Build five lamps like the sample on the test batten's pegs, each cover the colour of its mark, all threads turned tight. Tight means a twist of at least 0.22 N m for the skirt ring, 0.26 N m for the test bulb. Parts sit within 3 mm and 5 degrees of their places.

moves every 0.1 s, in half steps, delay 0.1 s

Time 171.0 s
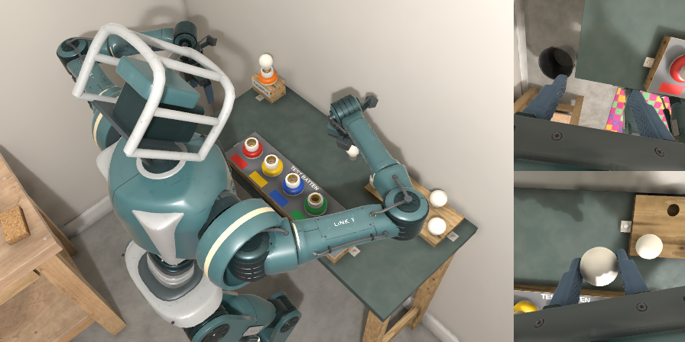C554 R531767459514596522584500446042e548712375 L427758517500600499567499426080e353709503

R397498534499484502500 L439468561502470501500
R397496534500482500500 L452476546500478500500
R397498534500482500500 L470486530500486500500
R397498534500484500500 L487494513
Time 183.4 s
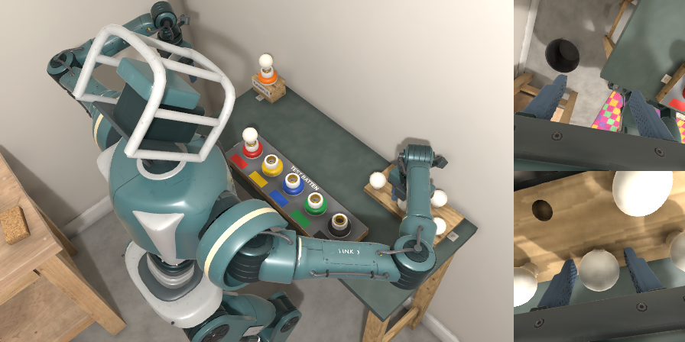C554 R569792424500600499564500423061e550724352 L416752528500600500579500439080e348712499

hold
hold
hold
hold
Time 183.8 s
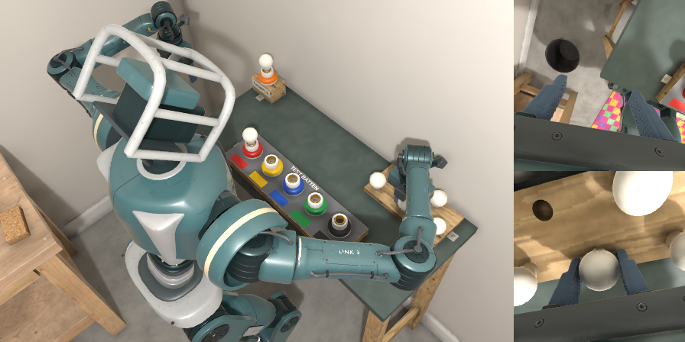C554 R569792424500600500564500423043e550724351 L416752528500600500579500439080e348712499

hold
hold
R500500500500500500490
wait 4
R500484500500498500500
R497466500500496500500
R487450497500488500500
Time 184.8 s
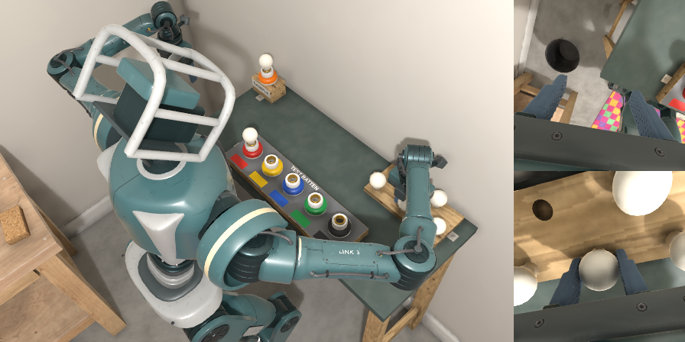C554 R569791424500600500565500424042e550724351 L416752528500600500579500439080e348712499

R469446490499478502500
R443450481499470502500
R417460472499466502500
R403466469500464500500
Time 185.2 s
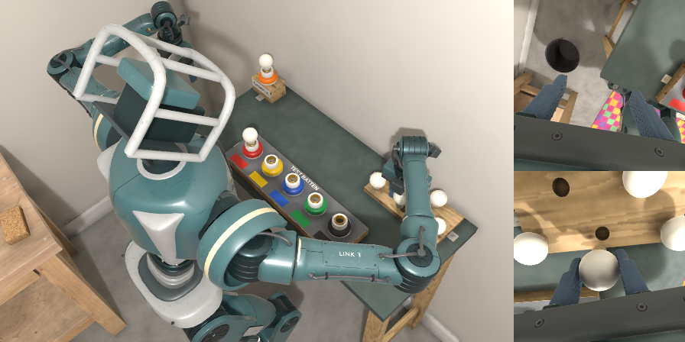C554 R560779421500600500577500436042e550719345 L416752528500600500579500439080e348712499

R402466468499464502500
R402466468499464502500
R402466468499464502500
R405468470499464502500
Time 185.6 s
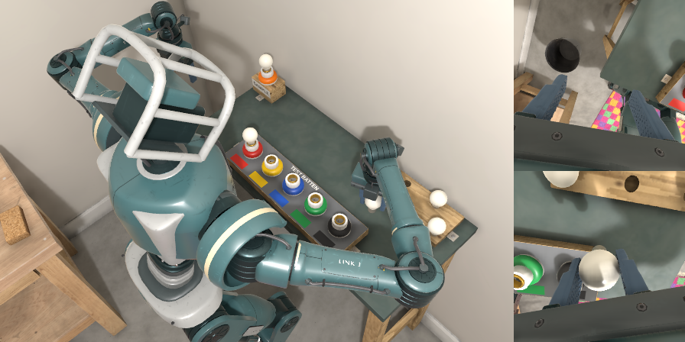C554 R539772414501600500591499459042e549717338 L416752528500600500579500439080e348712499

R414474472499468502500
R436494480499474502500
R459512487499482502500
R480514493499490502500
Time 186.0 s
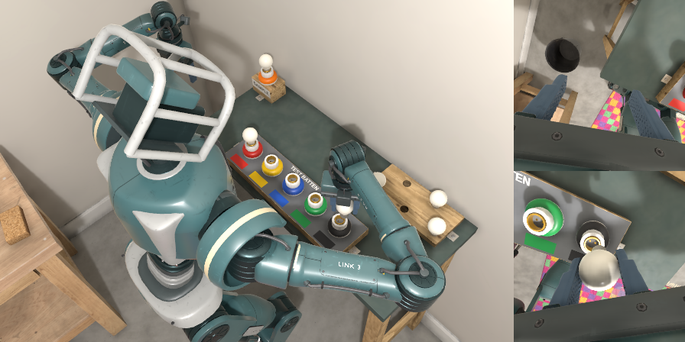C554 R524768408501600500598499480042e549716338 L416752528500600500579500439080e348712499

hold
hold
hold
R502502501
R502508504
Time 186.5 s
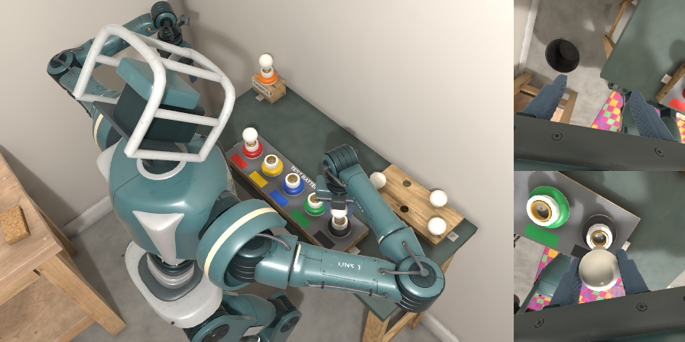C554 R522769408500600499598500482042e549717338 L416752528500600500579500439080e348712499

R502510504
R502512504
R502512504
R502510504
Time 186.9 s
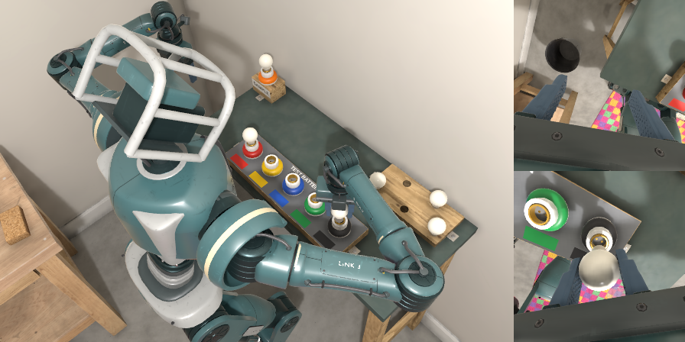C554 R523772409500600499598500482042e549718339 L416752528500600500579500439080e348712499

R502510504503500500500
R503510505
R503510505500500500500
R502510504
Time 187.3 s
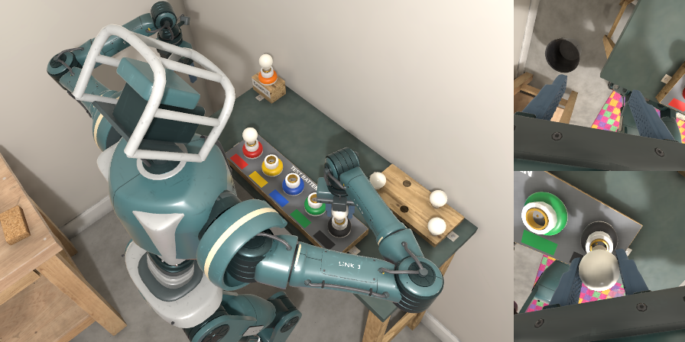C554 R523774410500600500598500482042e549719338 L416752528500600500579500439080e348712499

R502510504
R502510501
R500510500
R500510500
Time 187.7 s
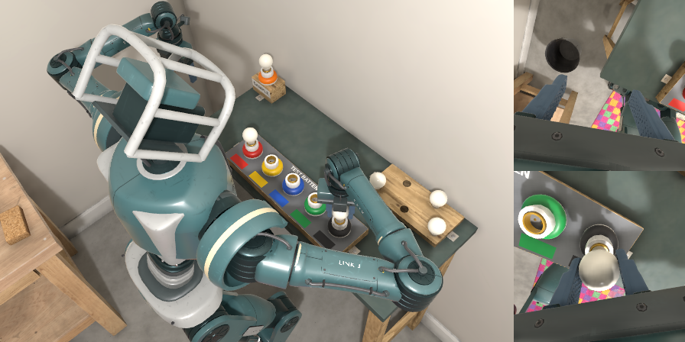C554 R523776410500600500598500482042e549720339 L416752528500600500579500439080e348712499

R500508500
R500506500
R500504500
hold
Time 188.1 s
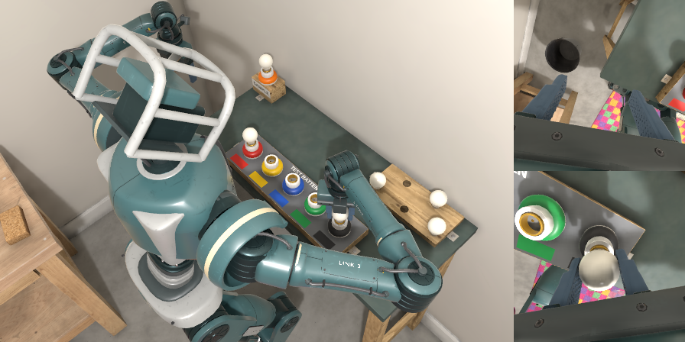C554 R523777410500600500598500482042e549720339 L416752528500600500579500439080e348712499

hold
R501504498500524500500
R501504498500550500500
R501504498500580500500e500500500
R501504498500600500500
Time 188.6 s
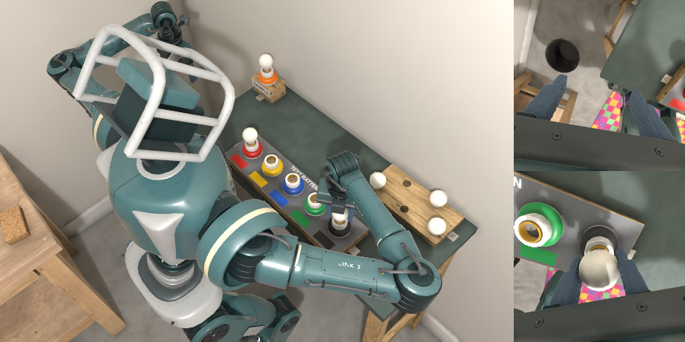C554 R523778410500600500591500459042e549721339 L416752528500600500579500439080e348712499

R501504498500610500500
R501504498500612500500
R501506498500612500500
R501506498501608498500
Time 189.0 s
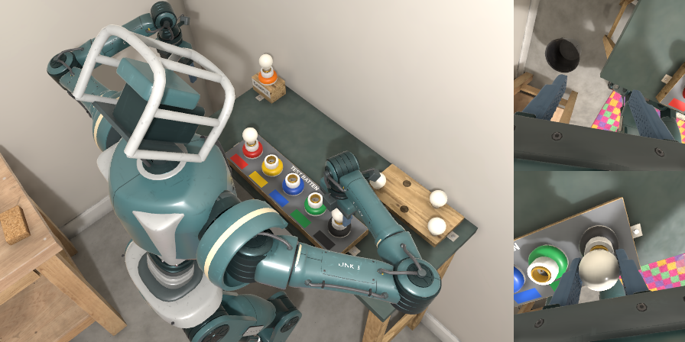C554 R523778410500600500535500406042e548723339 L416752528500600500579500439080e348713499

R501504498501588498500
R500504500500566500500
R500504500500544500500
R500504500501528498500
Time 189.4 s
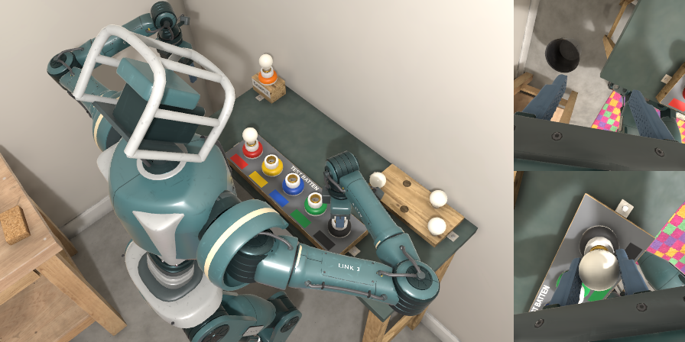C554 R523778410500600499480499402042e548724339 L416752528500600500579500439080e348713499

R501504498500516500500
R503504500500510500500
hold
hold
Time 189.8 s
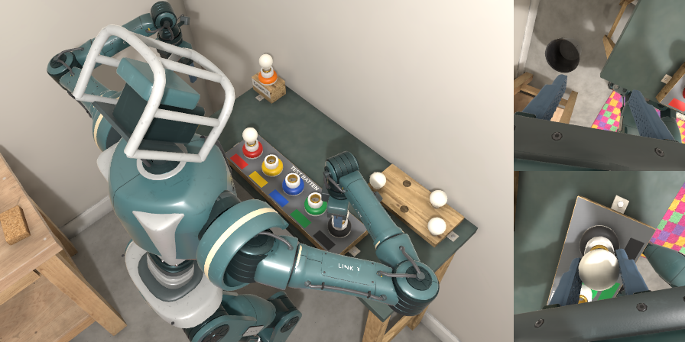C554 R523778410500600500473500404042e548724339 L416752528500600500579500439080e348713499

R500500500500500500500
hold
hold
hold
R500500500500500500512
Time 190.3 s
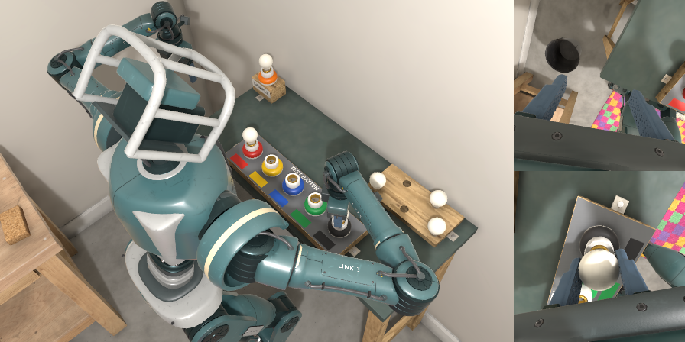C554 R523778410501600500473500404042e548724339 L416752528500600500579500439080e348713499

hold
hold
hold
R500494500500502500500
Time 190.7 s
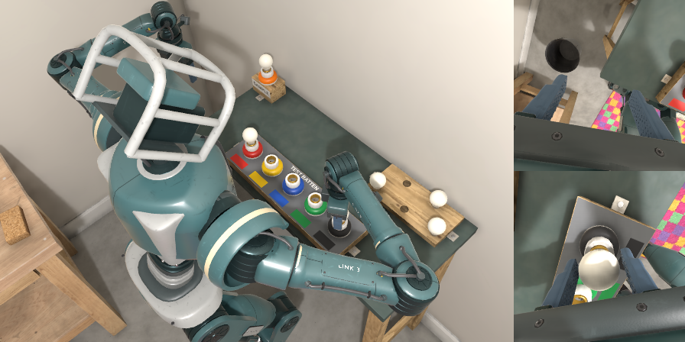C554 R523778410501600500473500404054e548724339 L416752528500600500579500439080e348713499

R501478498500506500500
R506460499500498500500
R517442498500482500500
R537444497500468500507
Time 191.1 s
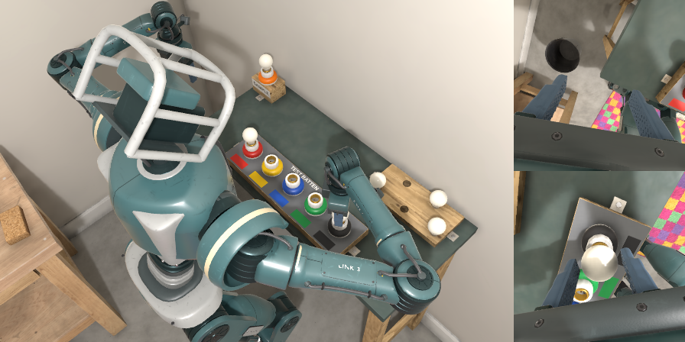C554 R525770410501600500477500403054e549721339 L416752528500600500579500439080e348713499

R569476492499460502500
R593506492499456502500
R604518491500456500500
R604518491500456500500
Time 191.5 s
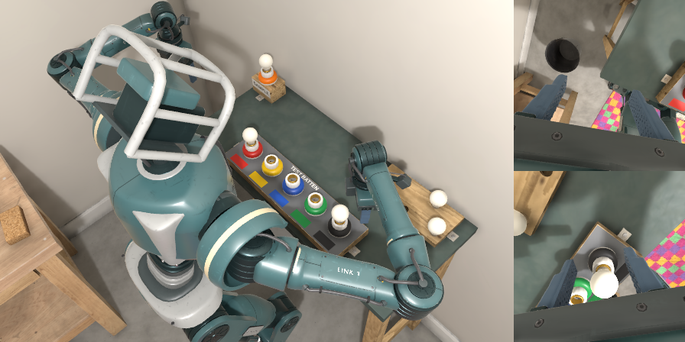C554 R540768409500600500503500400061e548719335 L416752528500600500579500439080e348713499

R603518489500456500500
R603518489500456500500
R604518488498456499500
R601518491500456497500
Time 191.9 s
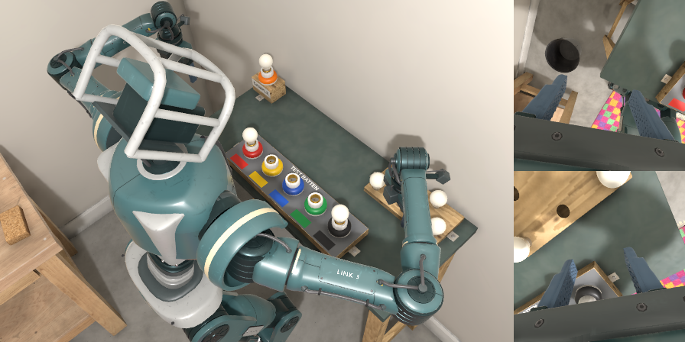C554 R562772406499600500534500406061e548718332 L416752528500600500579500439080e348713499

R596516491501458498500
R585514492501462498500
R565510494500472497500
R544506497498480499500
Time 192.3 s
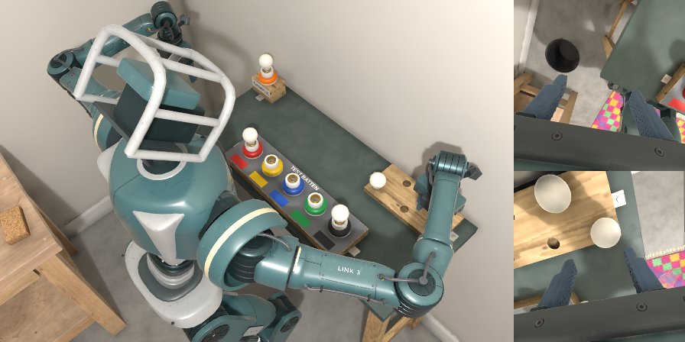C554 R581776404500600500559500419061e548719336 L416752528500600500579500439080e348713499

R520502501
hold
hold
R500500500
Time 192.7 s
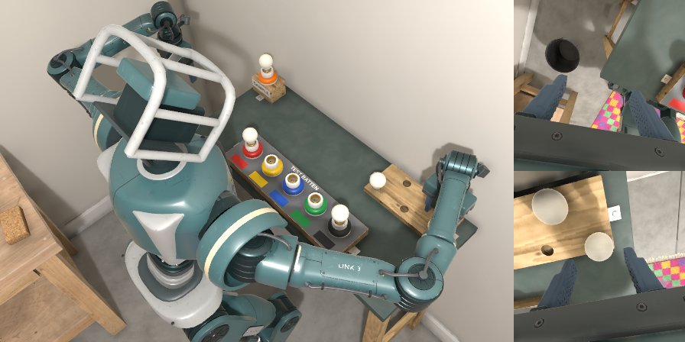C554 R585776404500600499564500423061e549719338 L416752528500600500579500439080e348713499

R500508500
R500530500
R500550500
R500562500
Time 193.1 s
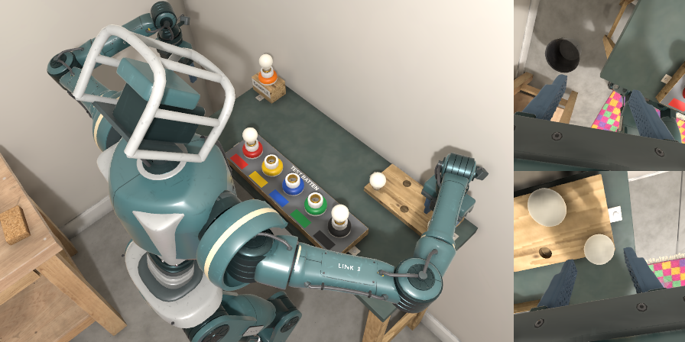C554 R585780404500600499564500423061e549720338 L416752528500600500579500439080e348713499

R501560498
R501546498
R500528500
R500512500501500498500
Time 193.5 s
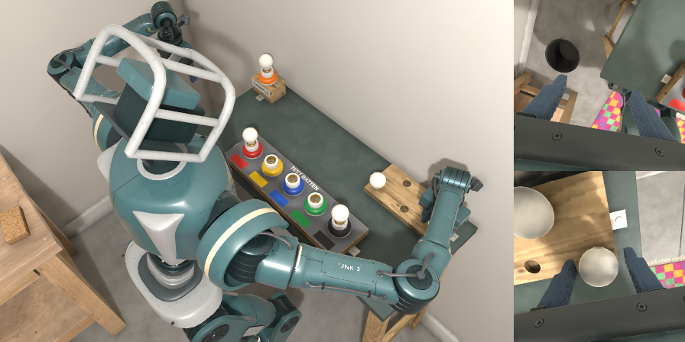C554 R585792404500600499564500423061e548725340 L416752528500600500579500439080e348713499

R500502500
hold
R502500501500500500474
hold
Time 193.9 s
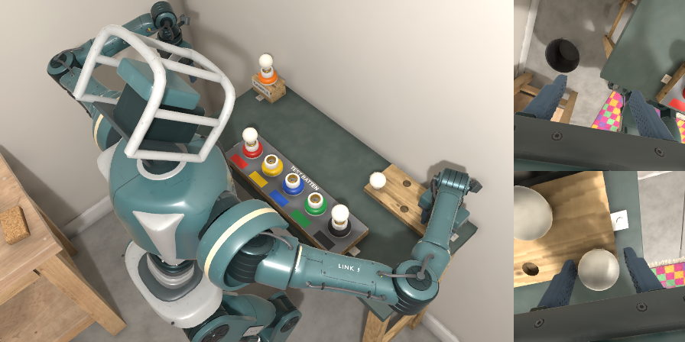C554 R585792404500600500564500423061e548725339 L416752528500600500579500439080e348713499

hold
hold
hold
hold
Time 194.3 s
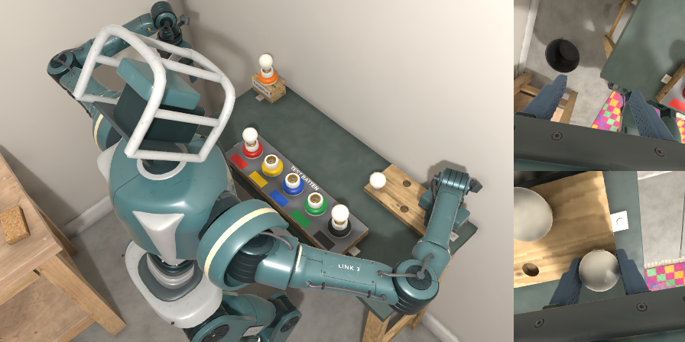C554 R585792404500600500564500423042e548725340 L416752528500600500579500439080e348713499

hold
R498500499500500500490
hold
R500500500
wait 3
R500482500
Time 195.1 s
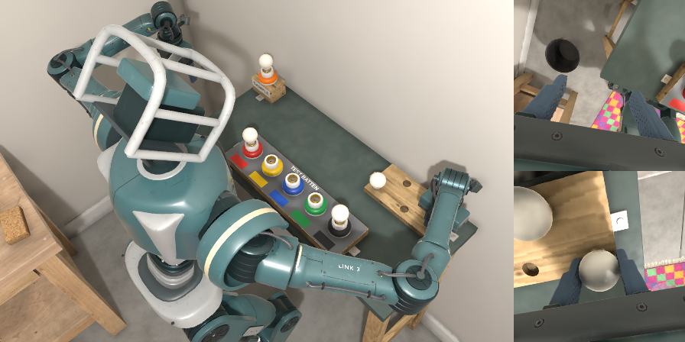C554 R585792404500600500564500423042e548725339 L416752528500600500579500439080e348713499

R496464502500498500500
R482452509500492500500
R463452519500488500500
R439462533500486500500
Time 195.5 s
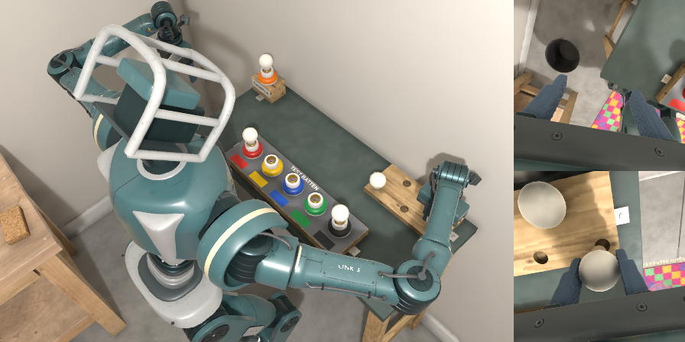C554 R581783406501600500568499426042e548722338 L416752528500600500579500439080e348713499

R416476545499484502500e504490511
R405486551499484502500
R405488551499484502500
R405488548502484501500
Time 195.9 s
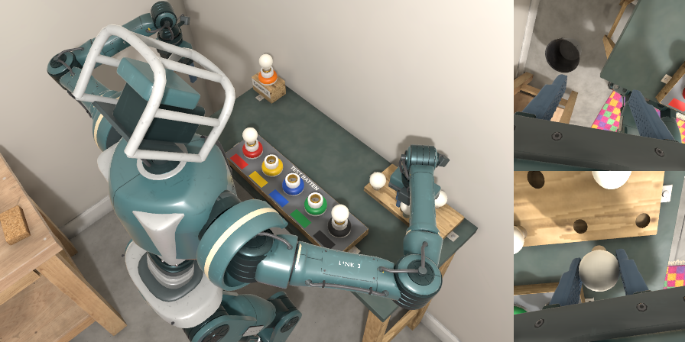C554 R562779416501600499576499435042e549721342 L416752528500600500579500439080e348712499

R404486550502484501500
R405486551499482502500
R405486551499482502500
R407486550500484500500
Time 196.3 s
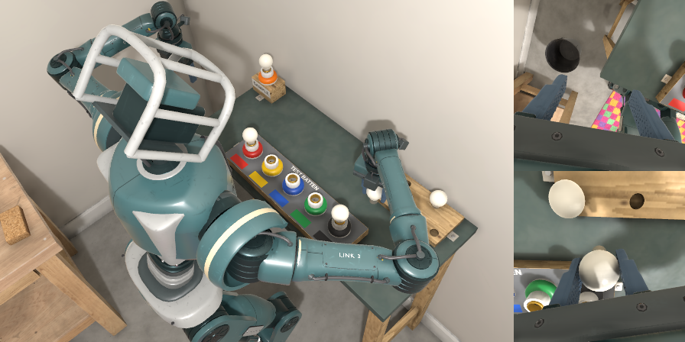C554 R542776427500600499583499445042e550722352 L416752528500600500579500439080e348712499

R407486550500484500500
R405486551500482500500
R405486551502482501500
R405486551500484500500
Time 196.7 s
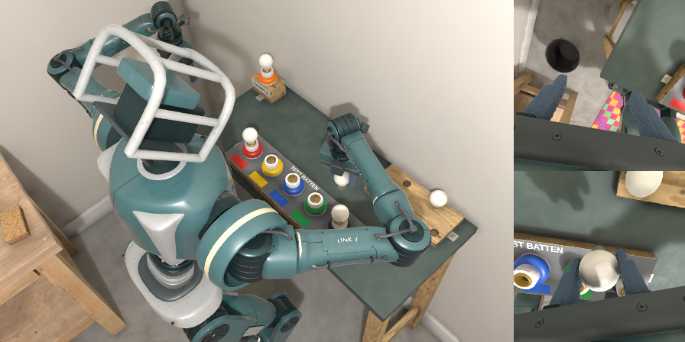C554 R524773436501600500589499454042e549723363 L416752528500600500579500439080e348712499

R405486551500484500500
R405486551500484500500
R407486550500484503500
R407486550500482503500
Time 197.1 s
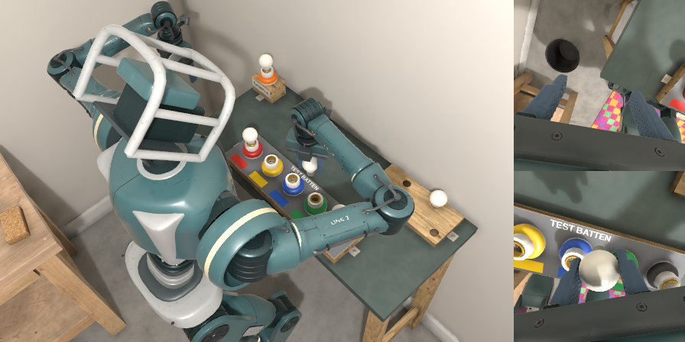C554 R502770448500600500594500467042e543723385 L416752528500600500579500439080e348712499

R407486550500482500500
R409488549501484498500
R417492543500486500500
R440506531502488501500
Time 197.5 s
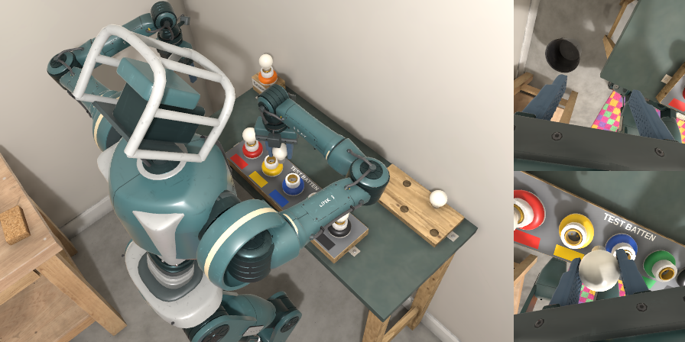C554 R482767458501600499598499478042e533721403 L416752528500600500579500439080e348712499

R463518519502492501500
R485516508
R496506502500498500500
R500502500
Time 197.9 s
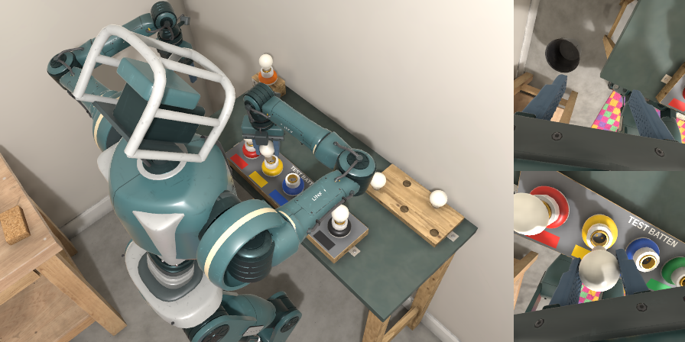C554 R477770460500600500598500482042e529722406 L416752528500600500579500439080e348712499

hold
hold
R503502503
R503506505
R505510507
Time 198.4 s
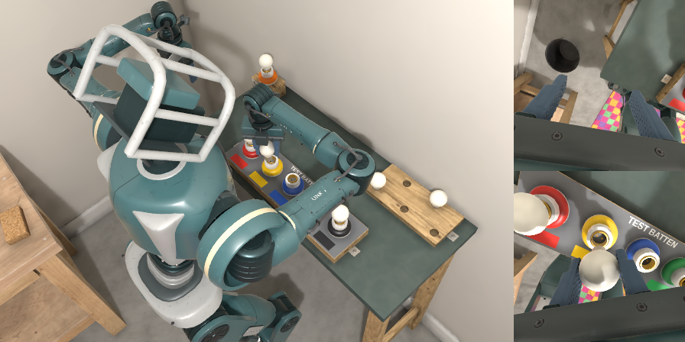C554 R478770461500600500598500482042e529723406 L416752528500600500579500439080e348713499

R503510505
R503510505
R502510507
R501510506
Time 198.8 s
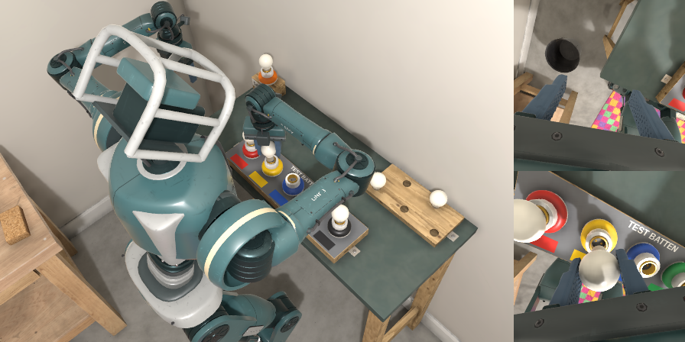C554 R478772462500600500598500482042e529723406 L416752528500600500579500439080e348713499

R502510504
R502510504
R503510503
R502510501
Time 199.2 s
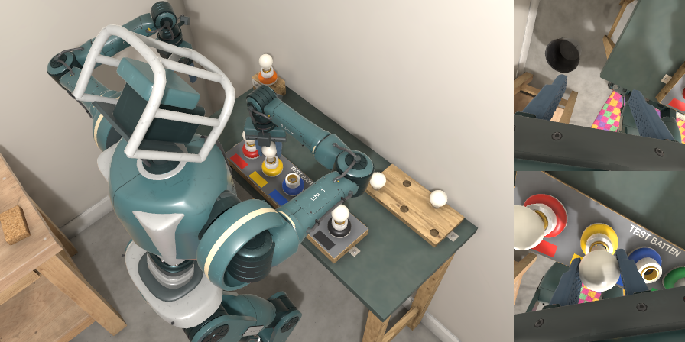C554 R479775463500600500598500482042e528724406 L416752528500600500579500439080e348713499

R500510500
R500510500
R500508500
R500506500
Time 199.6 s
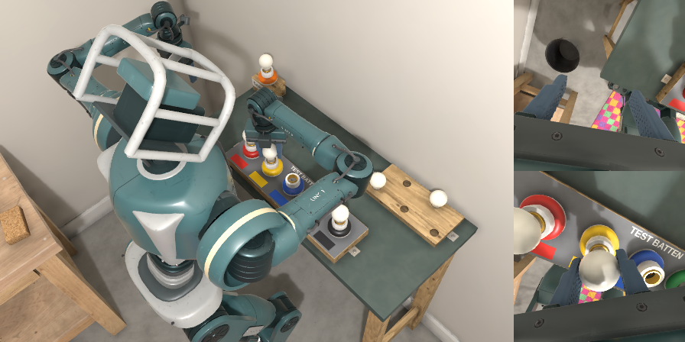C554 R479777463500600500598500482042e528725406 L416752528500600500579500439080e348713499

R500504500
hold
hold
R500502500500524500500
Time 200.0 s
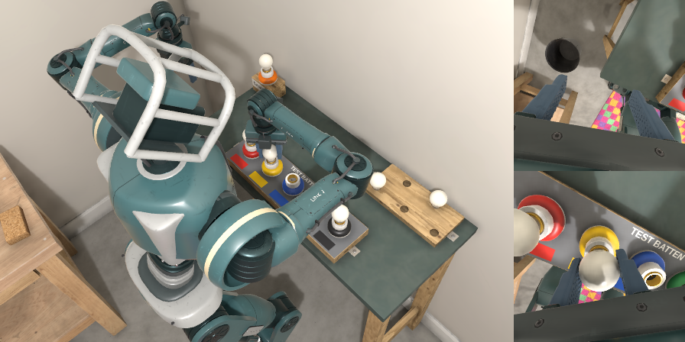C554 R479777463500600500598500482042e528725406 L416752528500600500579500439080e348712499

R501504498502552501500
R501504498502580501500
R501504498500598500500e495524496
R501504498500608500500
